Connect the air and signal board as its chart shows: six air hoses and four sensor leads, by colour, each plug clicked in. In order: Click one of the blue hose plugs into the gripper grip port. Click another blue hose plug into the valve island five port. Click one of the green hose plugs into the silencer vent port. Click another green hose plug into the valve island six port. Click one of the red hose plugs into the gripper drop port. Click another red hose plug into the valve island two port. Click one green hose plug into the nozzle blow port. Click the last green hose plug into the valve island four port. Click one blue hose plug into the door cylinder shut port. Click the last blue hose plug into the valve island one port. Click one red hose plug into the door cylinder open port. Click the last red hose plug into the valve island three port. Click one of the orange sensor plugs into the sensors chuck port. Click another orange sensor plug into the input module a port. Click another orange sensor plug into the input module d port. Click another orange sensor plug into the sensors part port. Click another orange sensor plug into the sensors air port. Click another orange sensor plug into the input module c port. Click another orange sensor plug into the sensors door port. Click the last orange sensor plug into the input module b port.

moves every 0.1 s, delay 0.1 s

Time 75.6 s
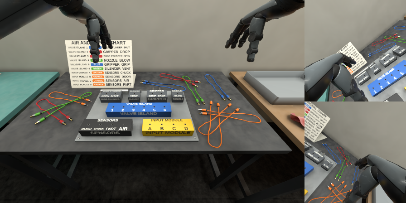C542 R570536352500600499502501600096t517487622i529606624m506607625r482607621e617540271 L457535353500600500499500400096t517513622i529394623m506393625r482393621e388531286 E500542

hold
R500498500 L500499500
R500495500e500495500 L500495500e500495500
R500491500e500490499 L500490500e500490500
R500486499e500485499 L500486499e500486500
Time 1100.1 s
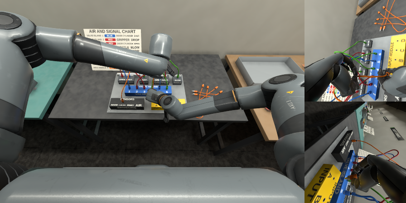C557 R503650358518570569405495530000t516539622i525559625m506550622r487551621e592569302 L498609367454588509450482416000t518462608i524448609m506455563r486457556e424539316 E500557

hold
hold
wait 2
Rt507521492i498478490m500499500
hold
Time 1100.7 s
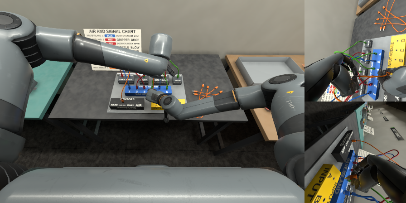C557 R503650358518570569405495530000t516538622i525558625m506549622r487551621e592569302 L498609367454588509450482416000t518462608i524448609m506455563r486457556e424539316 E500557

hold
hold
Rt506520492i498480491m500500499
Rt503509497i499491497m500500499
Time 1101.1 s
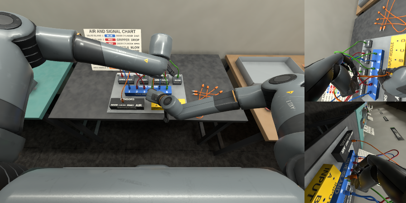C557 R503650358518570569405495530000t517537623i525558625m506549623r487551621e592569302 L498609367454588509450482416000t518462608i524448609m506455563r486457556e424539316 E500557

Rt500499500i500501500m500501500
Rr500501500
Rt500498500i500501500m500502501r500502500
Rt500498500i500501500m500503501r500503500
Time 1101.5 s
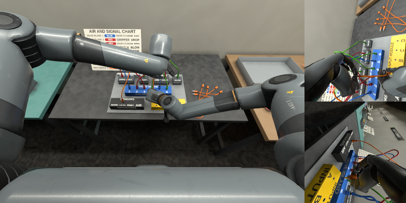C557 R503650358518570569405495530003t516536623i525561625m506550622r487551621e592569302 L498609367454588509450482416000t518462608i524448609m506455563r486457556e424539316 E500557

Rt500496500i500503500m500505501r500505500
Rt500491500i501507499m500514501r499511500
Rt500493500i501505499m500513501r499509499
Rt500495501m500510501r499509500
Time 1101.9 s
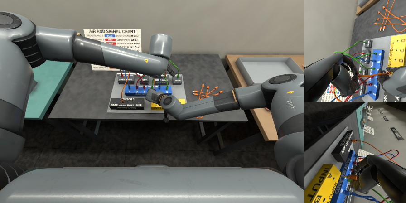C557 R503650358518570569405495530012t516532623i525564625m506556623r487556621e592569302 L498609367454588509450482416000t518462608i524448609m506455563r486457556e424539316 E500557

Rm500505501r499506500
hold
hold
Rr500501500
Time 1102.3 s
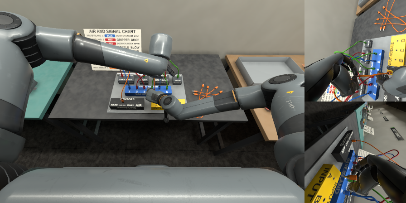C557 R503650358518570569405495530024t516526624i525567624m506566625r486566621e592569302 L498609367454588509450482416000t518462608i524448609m506455563r486457556e424538316 E500557

hold
hold
hold
hold
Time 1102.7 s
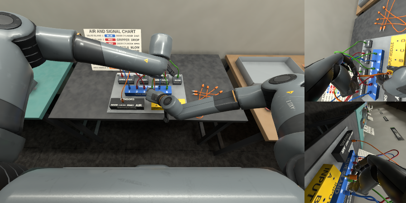C557 R503650358518570569405495530024t516526624i525567624m506567625r486567621e592569302 L498609367454588509450482416000t518462608i524448609m506455563r486457556e424539316 E500557

R499499496
R498498494500500501500
R499499495
R500499498
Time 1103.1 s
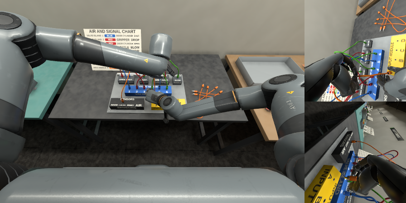C557 R502649356518570569405494530024t516526624i525567624m506567625r486567621e592569302 L498609367454588509450482416000t518462608i524448609m506455563r486457556e424539316 E500557

hold
hold
Rt501504500i500498500m500497500r500497500
Rt501506500i500496500m500495500r500495500
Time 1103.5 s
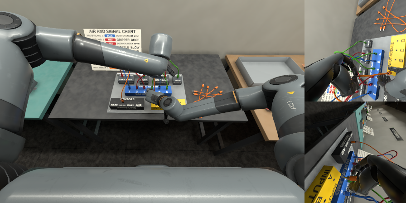C557 R502649356518570569405494530024t516526624i525567624m506567625r486567621e592569302 L498609367454588509450482416000t518462608i524448609m506455563r486457556e424539316 E500557

R500500500t500506500m500495500
Rt500505500i500496500m500495500r500495500
Rt500505500i500496500m500495500r500495500
Rt500505500i500496500m500494500r500495500
